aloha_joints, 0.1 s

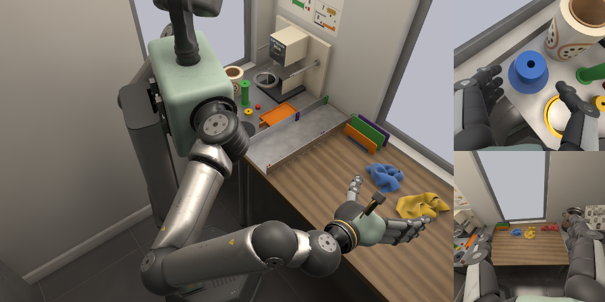R joints 110 136 -67 118 -58 41 171, 319 -553 673, 90 32 -29, 33 -94 -3, 126, tips 0 -75 145, 23 74 147, 0 74 147, -23 74 147. L joints -44 12 32 112 -2 -49 144, 234 608 113, 31 55 -78, 88 -47 1, 92, tips 0 56 145, 23 -54 147, 0 -54 147, -23 -54 147. Torso joints 941. Base. Camera -100 -846 1317, 18 64 -75, 95 -32 -4
[-0.770, 0.216, 0.562, 1.950, -0.028, -0.852, 2.505, 0.73, 0.000, 0.056, 0.145, 0.023, -0.054, 0.147, 0.000, -0.054, 0.147, -0.023, -0.054, 0.147, 1.915, 2.381, -1.170, 2.068, -1.019, 0.714, 2.990, 1.00, 0.000, -0.075, 0.145, 0.023, 0.074, 0.147, 0.000, 0.074, 0.147, -0.023, 0.074, 0.147, 0.941, 0.000, 0.000, 0.000]

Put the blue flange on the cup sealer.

[-0.718, 0.237, 0.555, 1.854, -0.025, -0.810, 2.493, 0.73, 0.000, 0.056, 0.145, 0.023, -0.054, 0.147, 0.000, -0.054, 0.147, -0.023, -0.054, 0.147, 1.915, 2.381, -1.170, 2.068, -1.019, 0.714, 2.990, 1.00, 0.000, -0.075, 0.145, 0.023, 0.074, 0.147, 0.000, 0.074, 0.147, -0.023, 0.074, 0.147, 0.941, 0.000, 0.000, -0.001]
